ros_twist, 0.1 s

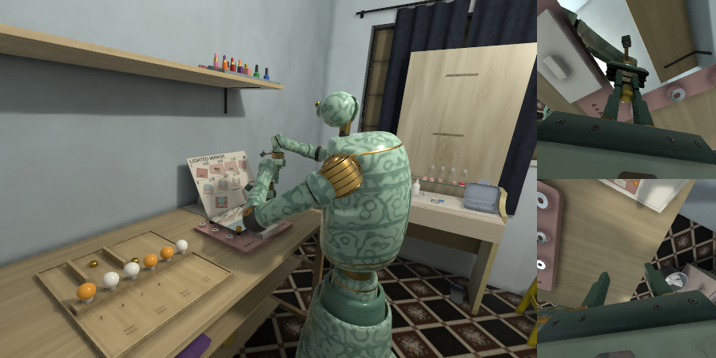R 457 -305 144, 0 -1 -100, 34 -94 1, 62. L 415 -18 55, 0 0 -100, 54 -84 0, 22. Base. Camera 67 972 500, 31 -91 -26, -94 -34 5

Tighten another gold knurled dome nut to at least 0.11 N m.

right_twist: {linear: {x: 0.000, y: 0.000, z: 0.000}, angular: {x: 0.00, y: 0.00, z: 0.00}}
right_gripper: {position: 0.062}
left_twist: {linear: {x: -0.001, y: 0.007, z: 0.000}, angular: {x: 0.03, y: 0.02, z: 0.94}}
left_gripper: {position: 0.032}
cmd_vel: {linear: {x: 0.000, y: 0.000}, angular: {z: 0.00}}
